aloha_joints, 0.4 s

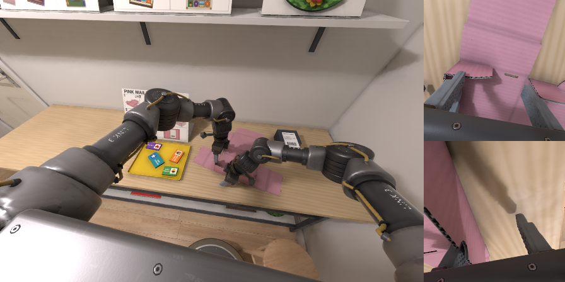R joints 69 13 -102 90 -49 -14 77, 471 18 22, 3 41 -91, -99 14 3, 63. L joints 84 0 -110 60 -70 5 50, 582 64 74, -2 0 -100, 98 -20 -2, 84. Torso joints 806. Base. Head 11 49. Camera 127 15 699, 65 13 -75, 19 -98 0
[1.459, 0.007, -1.920, 1.048, -1.222, 0.089, 0.872, 0.77, 1.209, 0.231, -1.775, 1.562, -0.849, -0.244, 1.336, 0.57, 0.806, 0.000, 0.000, 0.000, 0.196, 0.850]

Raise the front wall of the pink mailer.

[1.448, 0.014, -1.923, 1.061, -1.201, 0.062, 0.877, 0.77, 1.202, 0.230, -1.757, 1.509, -0.786, -0.256, 1.325, 0.00, 0.807, 0.000, 0.000, 0.000, 0.195, 0.850]
